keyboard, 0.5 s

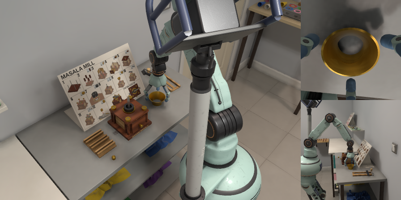R 53 996 1099, 1 100 0, 91 -1 42, 98, tips 0 -58 147, 48 28 147, -50 29 147. Base. Camera 1049, 1 68 73, 100 -2 0

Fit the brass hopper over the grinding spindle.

> x14 thumb 0 7 0 index -5 -2 0 middle 4 -3 0
